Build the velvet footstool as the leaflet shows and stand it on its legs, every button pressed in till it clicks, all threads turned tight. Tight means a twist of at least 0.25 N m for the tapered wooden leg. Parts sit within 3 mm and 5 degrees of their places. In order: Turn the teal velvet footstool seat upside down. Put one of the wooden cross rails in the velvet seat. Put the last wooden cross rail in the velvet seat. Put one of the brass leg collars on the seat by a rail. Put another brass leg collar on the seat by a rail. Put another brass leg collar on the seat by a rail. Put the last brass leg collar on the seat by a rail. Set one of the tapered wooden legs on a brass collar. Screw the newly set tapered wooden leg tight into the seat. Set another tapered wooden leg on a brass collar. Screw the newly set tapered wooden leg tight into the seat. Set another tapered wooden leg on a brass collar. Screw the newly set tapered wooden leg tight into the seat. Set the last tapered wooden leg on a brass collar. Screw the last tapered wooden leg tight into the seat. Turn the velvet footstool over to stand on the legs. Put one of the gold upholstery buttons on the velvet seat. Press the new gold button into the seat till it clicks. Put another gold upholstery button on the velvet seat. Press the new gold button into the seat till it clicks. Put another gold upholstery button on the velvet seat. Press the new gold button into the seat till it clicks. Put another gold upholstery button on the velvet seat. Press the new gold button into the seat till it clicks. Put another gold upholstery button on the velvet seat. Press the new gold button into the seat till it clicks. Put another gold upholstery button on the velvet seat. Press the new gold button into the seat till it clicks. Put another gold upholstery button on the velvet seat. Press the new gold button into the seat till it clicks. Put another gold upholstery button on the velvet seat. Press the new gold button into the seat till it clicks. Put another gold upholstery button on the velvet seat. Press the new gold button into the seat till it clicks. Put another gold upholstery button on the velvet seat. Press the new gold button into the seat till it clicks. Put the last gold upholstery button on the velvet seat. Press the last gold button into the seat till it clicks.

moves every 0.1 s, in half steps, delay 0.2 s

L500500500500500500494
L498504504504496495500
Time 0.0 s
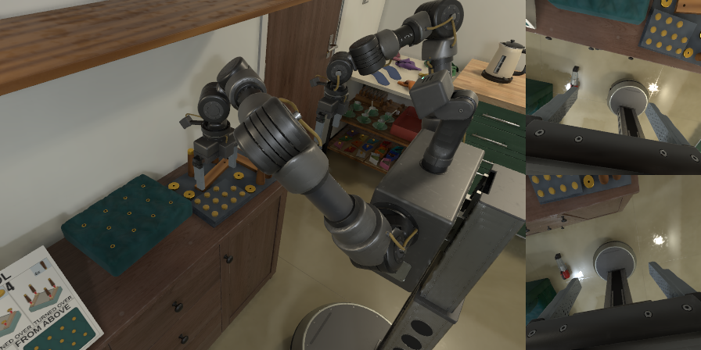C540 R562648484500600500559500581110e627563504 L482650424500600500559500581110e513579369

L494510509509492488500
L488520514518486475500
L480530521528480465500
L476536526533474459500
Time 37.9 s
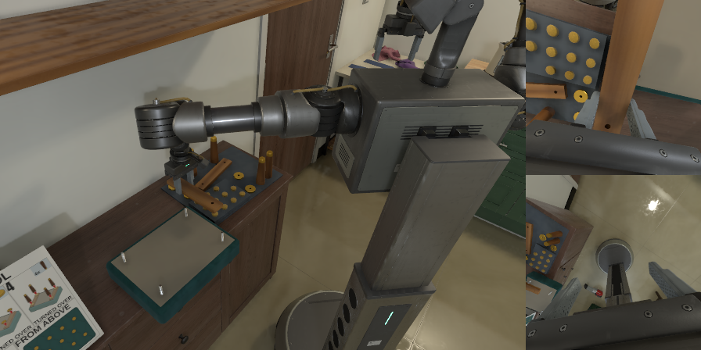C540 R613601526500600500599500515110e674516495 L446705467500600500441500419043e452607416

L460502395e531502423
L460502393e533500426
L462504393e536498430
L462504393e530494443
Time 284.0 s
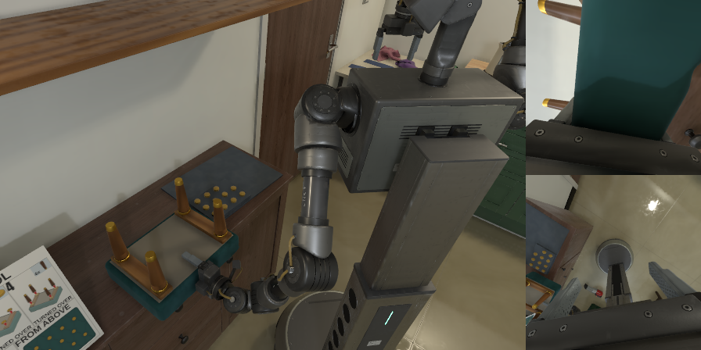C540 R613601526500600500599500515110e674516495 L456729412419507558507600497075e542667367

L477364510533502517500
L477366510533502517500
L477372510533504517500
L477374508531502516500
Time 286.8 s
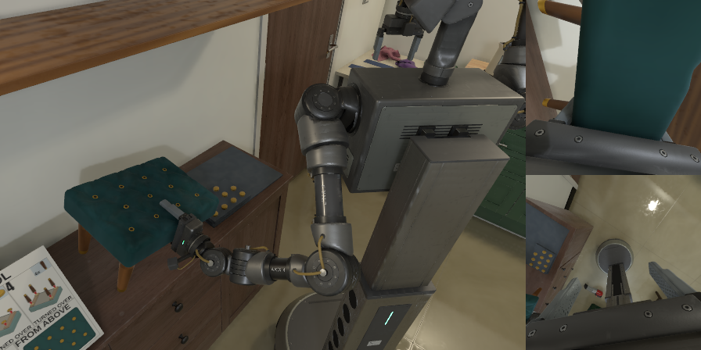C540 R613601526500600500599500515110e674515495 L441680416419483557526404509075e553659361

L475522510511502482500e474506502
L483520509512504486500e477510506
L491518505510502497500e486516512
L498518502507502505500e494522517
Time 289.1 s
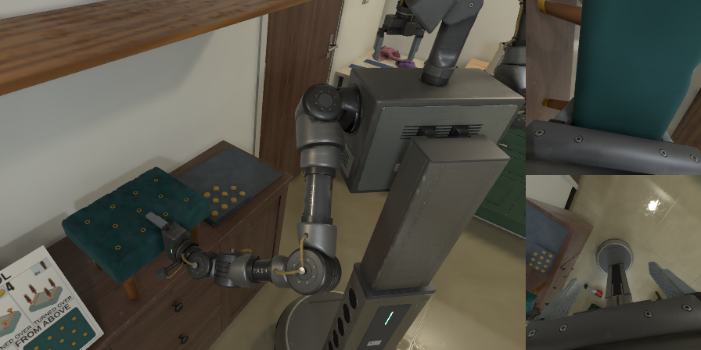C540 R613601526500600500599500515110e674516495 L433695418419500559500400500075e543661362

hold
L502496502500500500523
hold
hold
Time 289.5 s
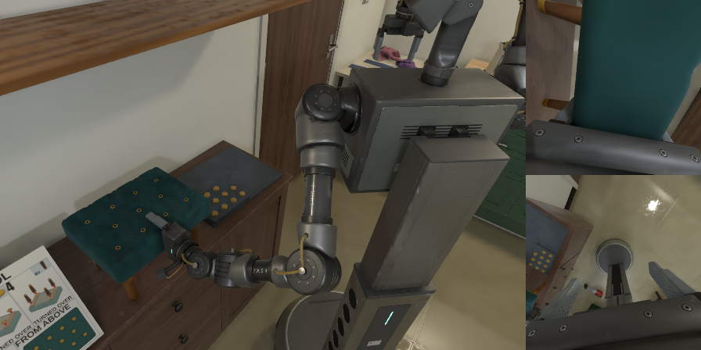C540 R613601526500600500599500515110e674516495 L433695418419500559500400500075e543660362

hold
hold
hold
L506506497
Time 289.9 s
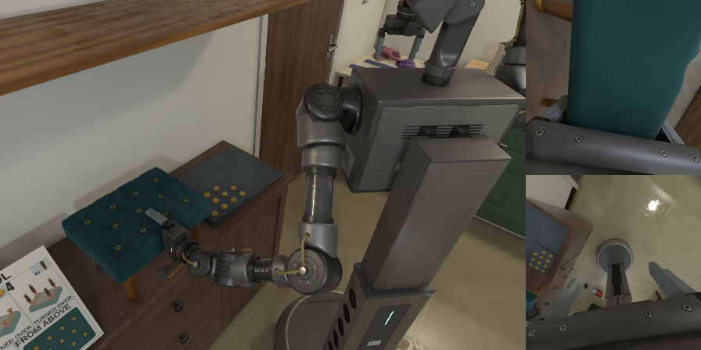C540 R614601526500600500599500515110e674515495 L433694419419499559501400500098e543660362

L517510491
L535508479
L559500461
L577496446
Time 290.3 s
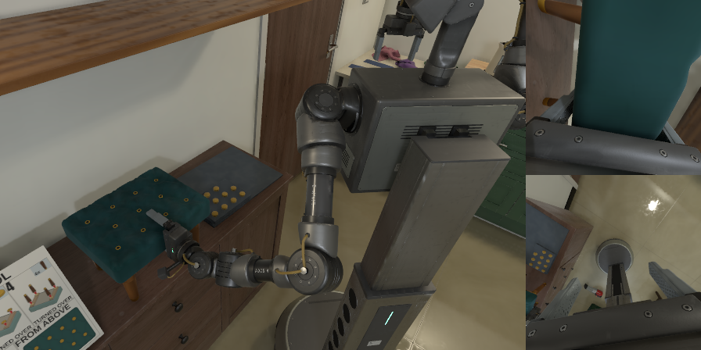C540 R613601526500600500599500515110e674516495 L434695418419500559500400500098e544660362

L588498440
L590506452497504505460
L588518483490512512460
L584532520483520519460
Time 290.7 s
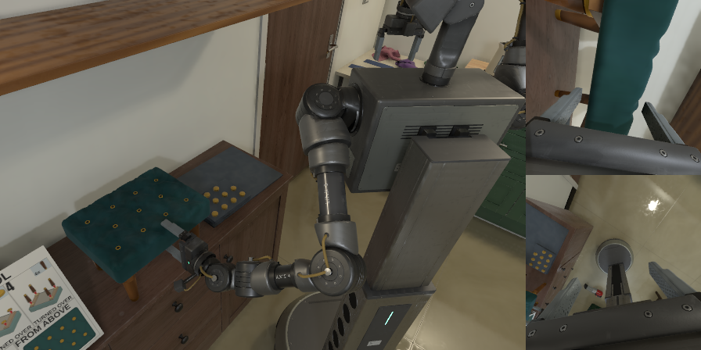C540 R614601526500600500599500515110e674516495 L448695408419500559500400500098e557655359

L581542555476528526460
L580548573472536530460
L581550581471540533472
L581546579471542533500
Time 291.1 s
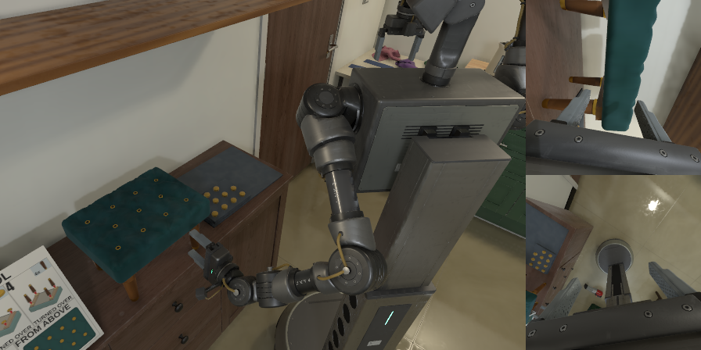C540 R614601526500600500599500515110e674516495 L466700410427498568513401511065e564652358

L581544579471544533500e426484481
L580540577472548530500
L578538577472550529500
L576534574472550527500
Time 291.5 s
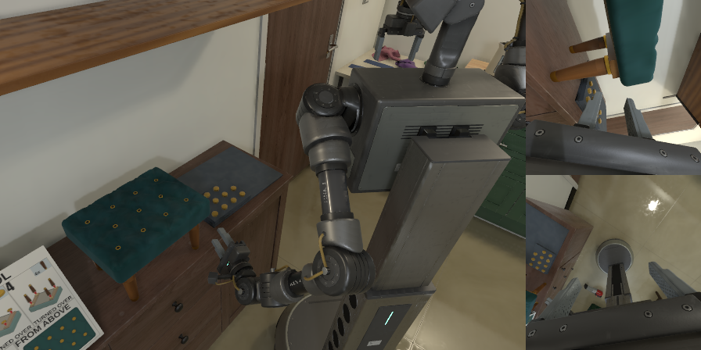C540 R614601526500600500599500515110e674515495 L483710426450499586540411522037e554651356

L573530570474550526500
L571526566474552526500e399482503
L568522565473554524500e404484508
L566520561475554524500
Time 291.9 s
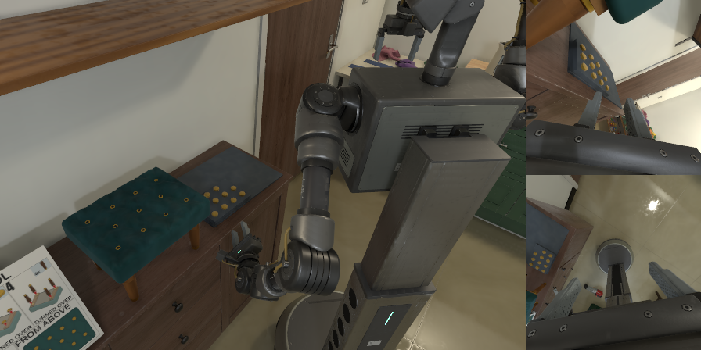C540 R614601526500600500599500515110e674515495 L498717441480510598564426520037e534647353

L561518556475554522500
L554514552475554522500
L552510551475556522500
L548508547477556522500
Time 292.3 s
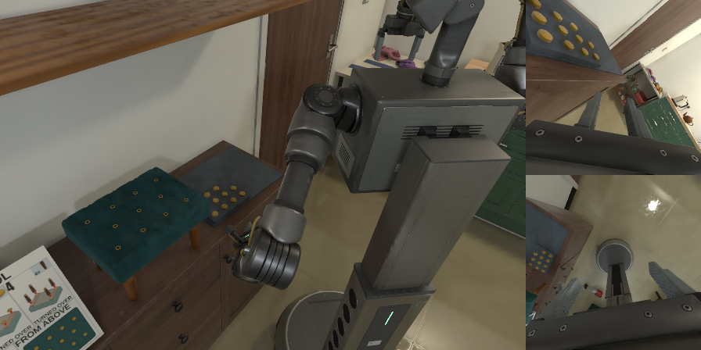C540 R614601526500600500599500515110e674516495 L512721453514526596580440505037e514644357

L541504544479554521500
L537502541479554523500
L532500540479554523500
L528498536479554521500
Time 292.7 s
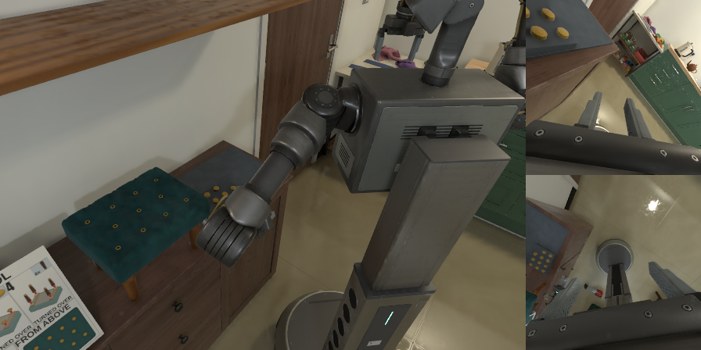C540 R613601526500600500599500515110e674516495 L521723463542545579586452481037e491641368

L520496535479556521500
L513494530481556523500
L504492528484556525500
L498490525485554524500
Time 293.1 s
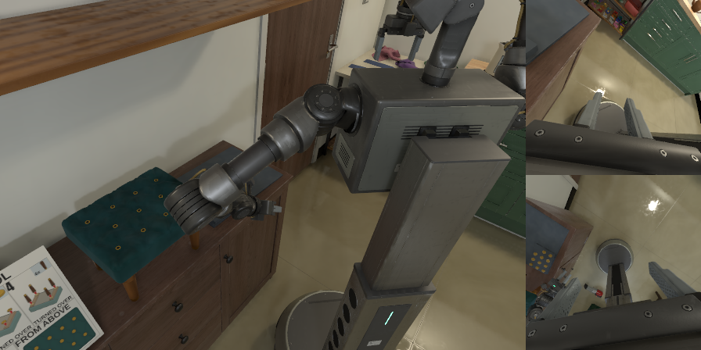C540 R614601526500600500599500515110e674516495 L527723471559562551580461455037e471640389

L489490524485554524500
L483490521487552524500
L475490520489550524500
L468490517491548522500
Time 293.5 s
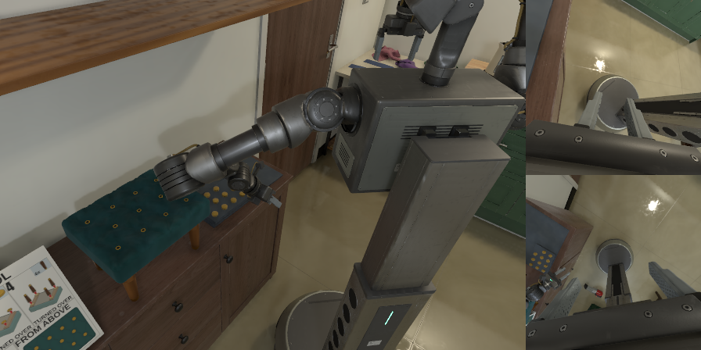C540 R614601526500600500599500515110e674516495 L527721476560577520564468430037e460640412

L462490514495546521500e498514581
L451492511497546523500e494494578
L437494512500548524500e488478571
L423496510504550526500e487468559
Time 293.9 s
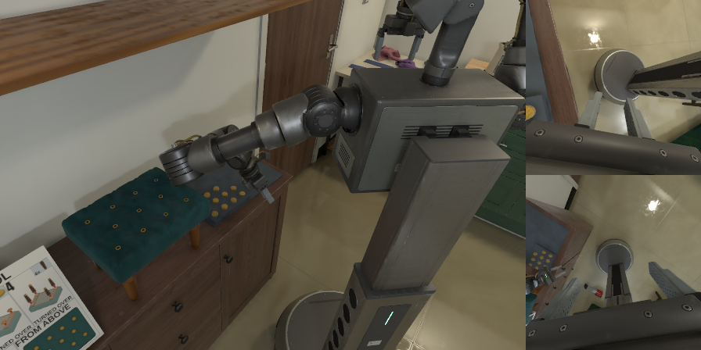C540 R614601526500600500599500515110e674516495 L520719479549587497542473413037e459644430

L404500506508550527500e482454539
L389506503512548526500e479440519
L381512500514546526500e478436499
L380516496518540524500e481440479
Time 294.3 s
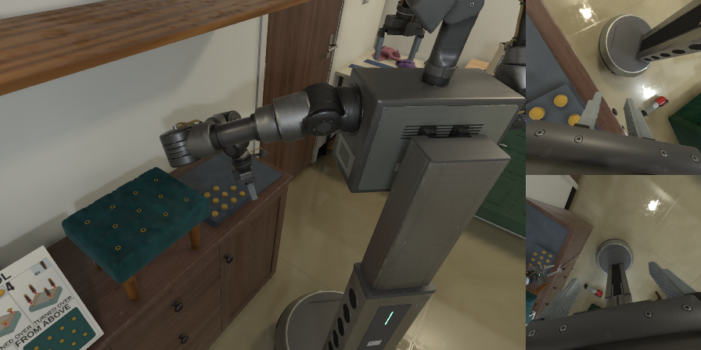C540 R614601526500600500599500515110e674516495 L505719481530594485514480403037e456637442

L379518492519538521500
L389524490519532517500
L400534491517528516500
L422540494514522512500
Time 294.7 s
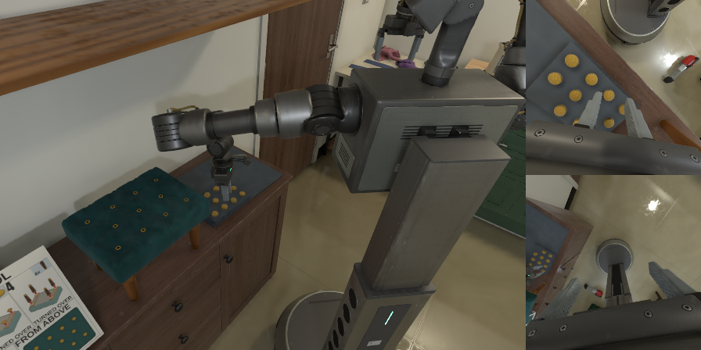C540 R614601526500600500599500515110e674516495 L480722481510599491487492401037e452625439

L451540495509514509500
L480532499
L496516501502502502500
hold
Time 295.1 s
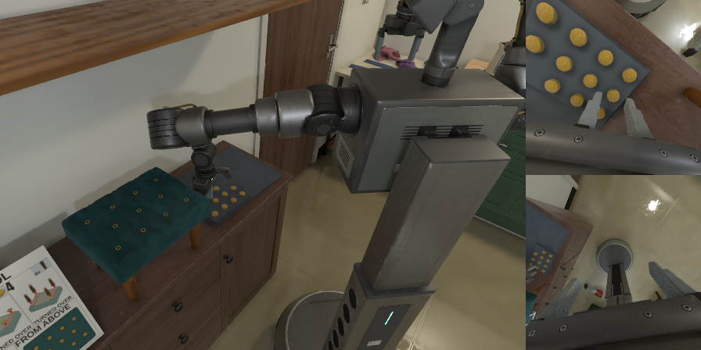C540 R613601526500600500599500515110e674516495 L463729479501600499472499404037e451621434

hold
L502500500
hold
L500508502
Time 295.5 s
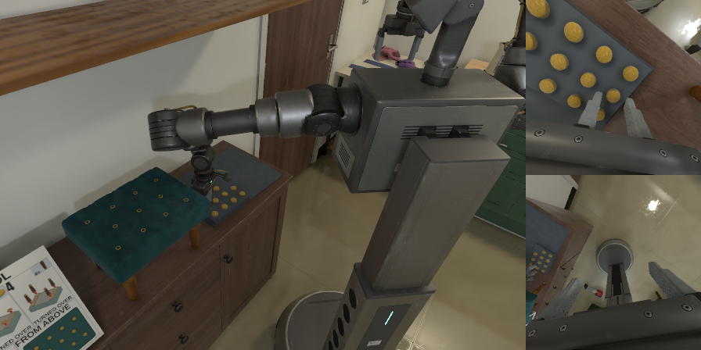C540 R614601526500600500599500515110e674516495 L463731479500600500471500404037e451622434

L500518500
L502524500
L502522500
L500514500
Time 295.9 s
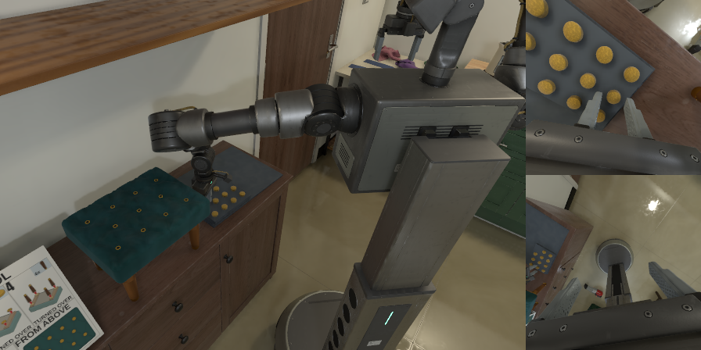C540 R614601526500600500599500515110e674516495 L463733479500600500471500404037e452624434

hold
hold
L502500500500500500463
hold
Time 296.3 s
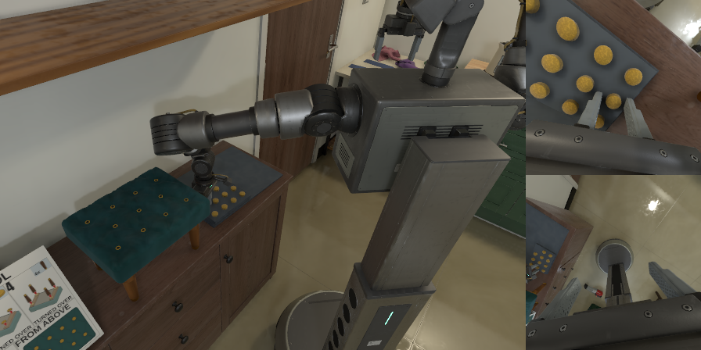C540 R613601526500600500599500515110e674516495 L463736479500600500471500404037e452626434

hold
hold
hold
hold
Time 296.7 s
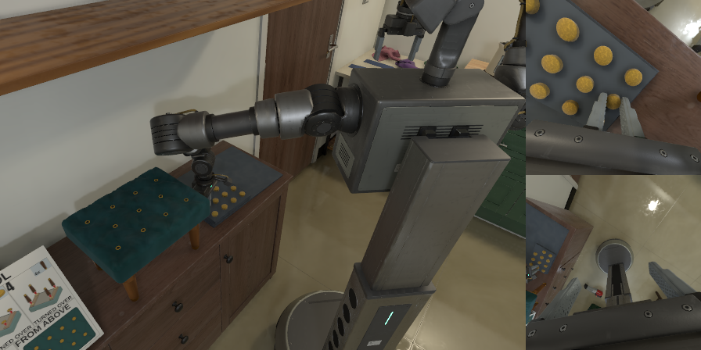C540 R614601526500600500599500515110e674516495 L463736479500600500471500404022e452626435

L500478500
L500454500500498500500
L500422500500492500500
L502398500500480500500
L500384500500460500500
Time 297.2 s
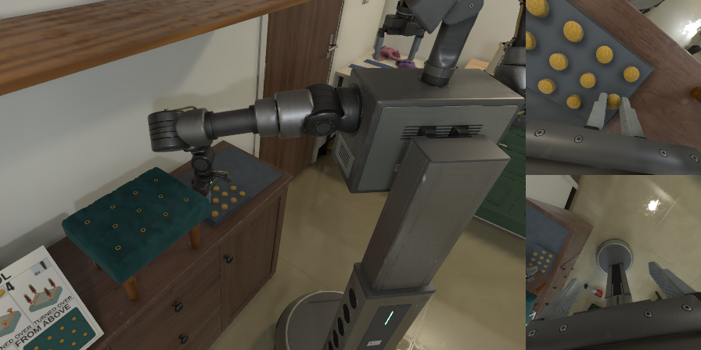C540 R613601526500600500599500515110e674516495 L463730479500600500472500404022e451623434

L500384500500440498500
L500390500500422498500
L500396500500412498500
L493402493500408498500
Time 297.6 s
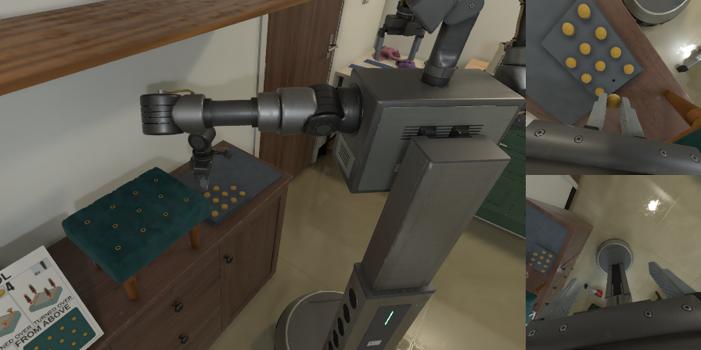C540 R614601526500600500599500515110e674516495 L463707479500600501504501400022e450608429

L483404484500408500500
L467414467498416500500
L448424449498424498500
L434442435500434498500
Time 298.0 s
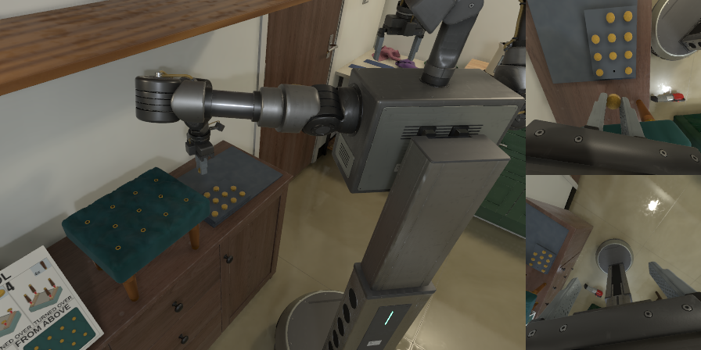C540 R613601526500600500599500515110e674516495 L461687477499600501563501422022e450595424

L424458426500442500500
L417478421500452500500
L415492420500460500500
L413500418500472502500
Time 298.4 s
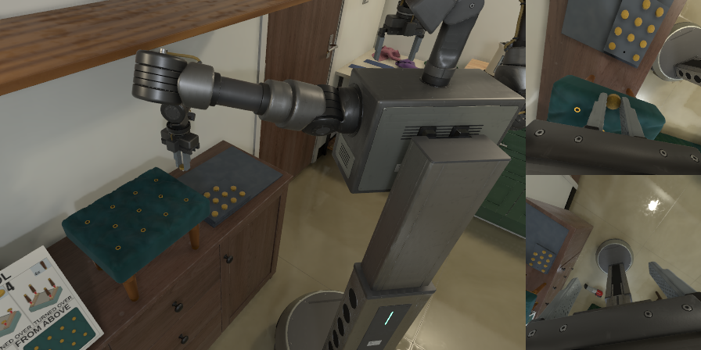C540 R614601526500600500599500515110e674516495 L447677464500600500590500457022e456577413

L413500420500484502500
L413498418
L415498418500498500500
L414500416
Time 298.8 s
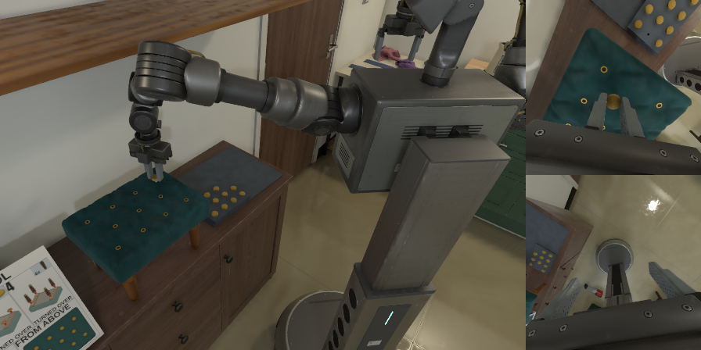C540 R614601526500600500599500515110e674516495 L429676447500600500597500474022e460571407

L415500418
L415500420
L415500418
L417504421
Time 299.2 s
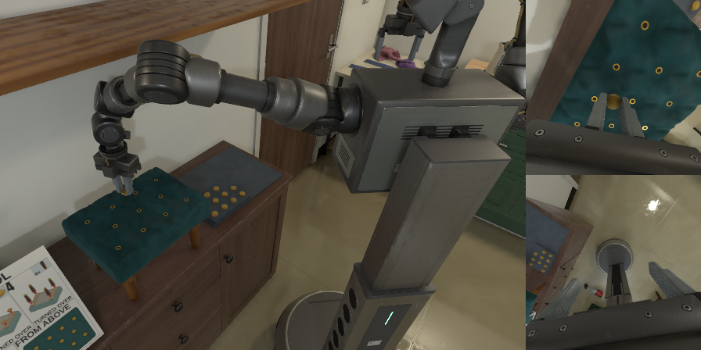C540 R614601526500600500599500515110e674516495 L411676430501600501597499474022e460572406

L424508428
L446514448
L467516469
L486512488
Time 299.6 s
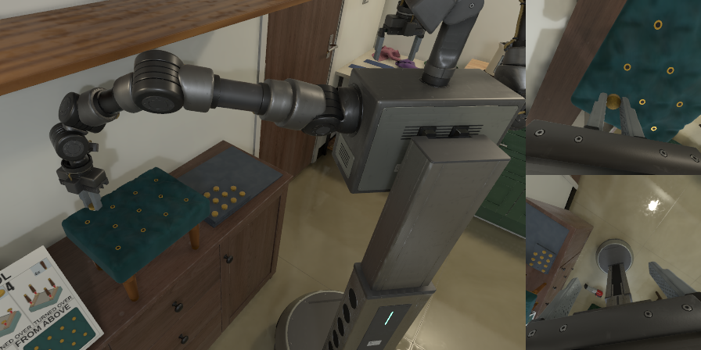C540 R613601526500600500599500515110e674516495 L395677414501600501597499474022e456579411

hold
L502500500
hold
hold
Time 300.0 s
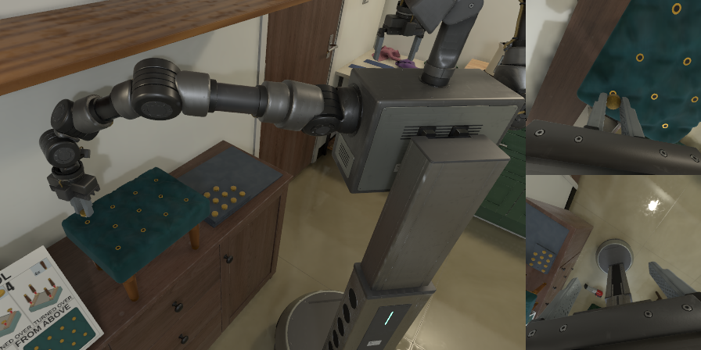C540 R613601526500600500599500515110e674516495 L392679412500600500597500474022e454584413

L500502498
L499502496
L499504496
L500508498
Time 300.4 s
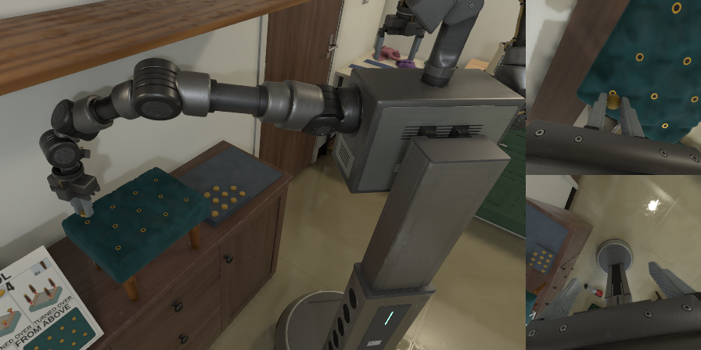C540 R613601526500600500599500515110e674516495 L392679412500600500597500474022e454584413

L500510500
L500510500
L500510498
L500512500
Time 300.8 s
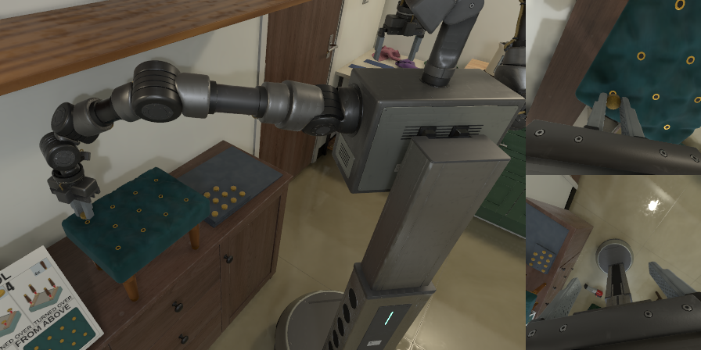C540 R614601526500600500599500515110e674516495 L392681411500600500597500474022e454585413

L500512500
L502512500
L502510500
L502510500
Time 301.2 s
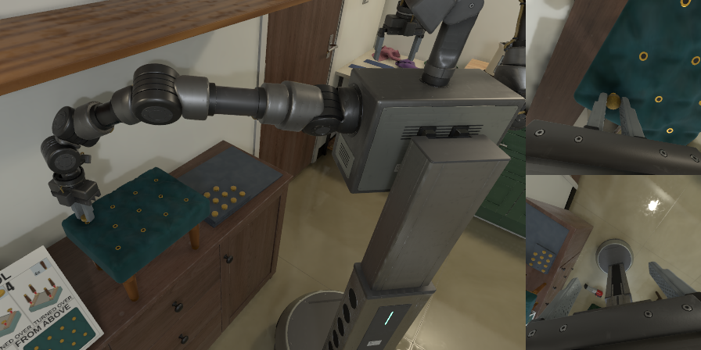C540 R613601526500600500599500515110e674516495 L392684411500600500597500474022e454587413

L500508500
L500504500
hold
L502500500
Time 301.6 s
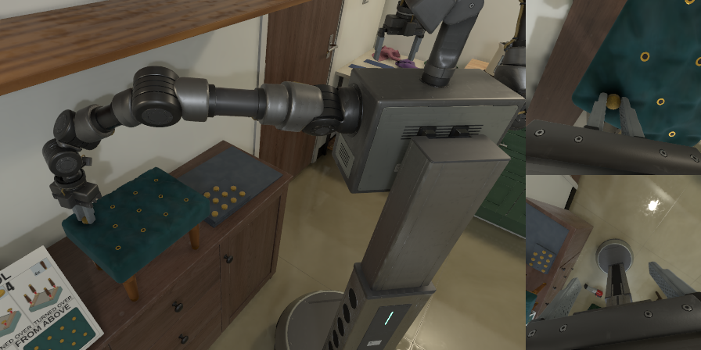C540 R614601526500600500599500515110e674516495 L392685411500600500597500474022e453588413

hold
L502500500500500500510
L500498500500500500507
hold
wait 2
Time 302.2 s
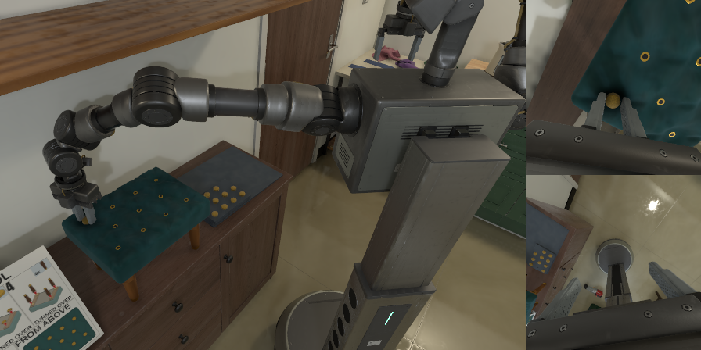C540 R614601526500600500599500515110e674516495 L392686411500600500597500474032e453588413

L502490500
L502482500500500500484
L500484500
hold
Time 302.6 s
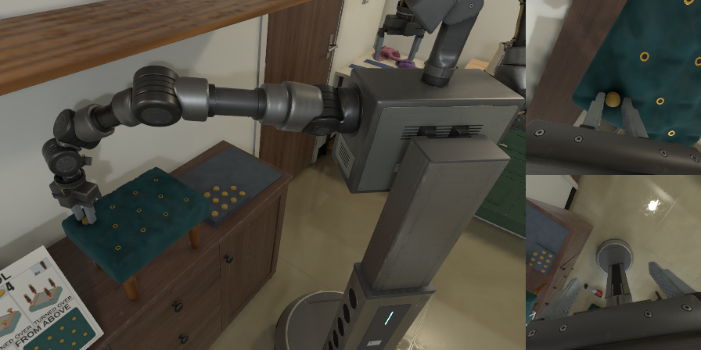C540 R613601526500600500599500515110e674516495 L392684411500600500597500474022e453588413

hold
hold
L500506500
L502510500
L502518500
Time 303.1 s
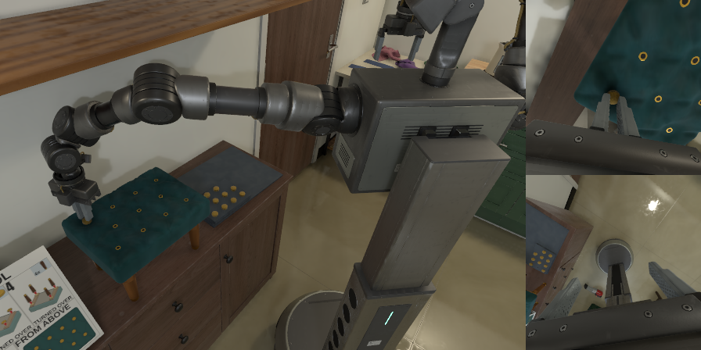C540 R614601526500600500599500515110e674516495 L392683411500600500597500474013e454587413

L502522500
L502528500
L500532500
hold
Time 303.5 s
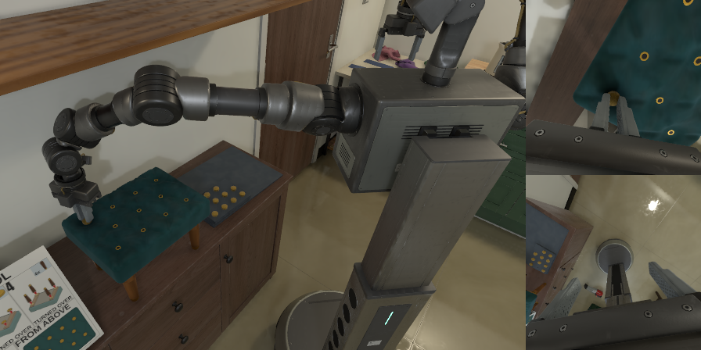C540 R614601526500600500599500515110e674516495 L392684411499600500597501474013e453588413

hold
hold
L500514502
L500496500
L500478500
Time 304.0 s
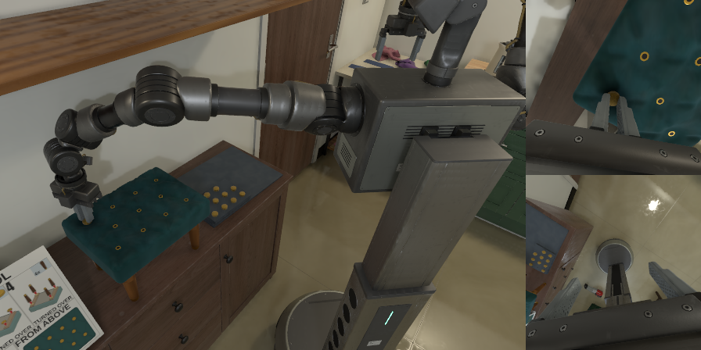C540 R615601526500600500599500515110e674516495 L392685411498600501597502474013e453588413

L502462500
L512456502500498500500
L525460506500496500524
L550470511500492500500
